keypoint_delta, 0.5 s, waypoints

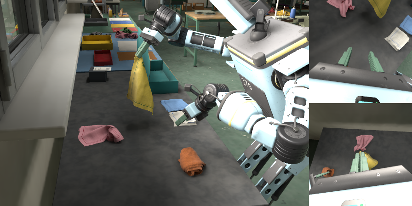R -63 353 1351, -56 76 -32, -50 0 87, 3. L 124 565 1142, -50 75 44, 67 1 74, 50. Base. Camera 710, 1 40 92, 100 -2 0

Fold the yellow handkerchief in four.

R500500500502500496497500504 L500500500 B500500500
